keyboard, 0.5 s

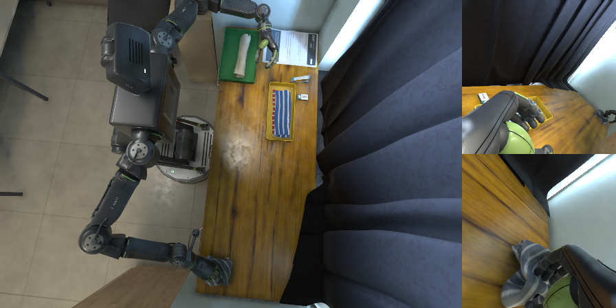R -104 1119 -289, 1 96 -29, 90 -13 -41, 40, tips 15 20 124, 21 74 125, 4 74 125, -13 75 122, -28 76 110. L 143 968 627, -45 35 -82, -87 0 49, 34, tips 15 -22 124, 21 -71 125, 4 -72 125, -13 -72 122, -28 -74 109. Base. Camera 1922, 0 98 20, 100 0 0

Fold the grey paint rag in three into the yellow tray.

R> f8 s2
